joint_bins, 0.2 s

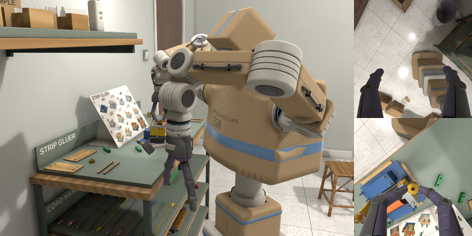R joints 38 137 -50 125 -65 27 86, 119 -569 966, 0 0 -100, 98 19 0, 19, tips 0 -18 145, 0 17 145. L joints 125 26 -106 101 -84 29 -109, 391 219 995, 0 0 -100, 0 -100 0, 126, tips 0 75 146, 0 -74 147. Torso joints 442. Base. Camera 689 853 1354, -41 -88 -24, -91 42 -1

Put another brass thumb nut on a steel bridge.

124 131 128 126 131 131 69 8 128 128 128 128 128 128 128 128 128 128 128 128 128 255 128 128 128 128 128 128 128 128 128 128
